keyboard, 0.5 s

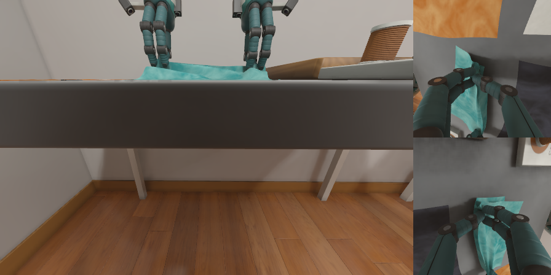R 101 -28 330, 0 94 -34, 0 -34 -94, 0, tips 0 -4 142, 12 9 144, -12 6 146. L -95 -31 333, 0 94 -34, 1 34 94, 0, tips 0 -8 141, 12 -19 145, -12 -20 145. Base. Head 0 23. Camera 1, 0 39 92, 100 0 0

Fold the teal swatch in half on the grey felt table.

R> r4 w6 z51 thumb 0 -45 10 index 0 32 6 middle 0 42 7 L> r5 w6 z49 thumb 0 52 11 index 0 -24 5 middle 0 -25 5
